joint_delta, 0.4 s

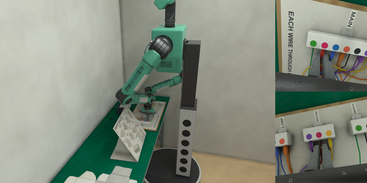R joints -22 13 -17 95 -22 -80 -64, 264 -324 22, 1 -48 -88, -100 -1 -1, 6. L joints 37 12 -117 90 30 -65 17, 216 -12 21, 0 -2 -100, 100 1 0, 6. Torso joints 898. Base. Camera -166 1485 990, 27 -87 -41, -96 -29 -3

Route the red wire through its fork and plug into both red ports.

R504496498483510518502494 L501500501502501501500494 T499 B500500500
